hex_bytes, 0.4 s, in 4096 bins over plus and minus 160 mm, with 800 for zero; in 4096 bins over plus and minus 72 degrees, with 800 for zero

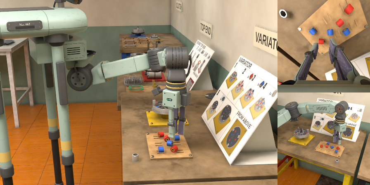R 114 474 1101, -1 100 1, 55 0 84, 30. Base. Camera 555, 0 30 96, 100 1 0

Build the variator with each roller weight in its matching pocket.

7C77CB8917FB801839C0D800800800
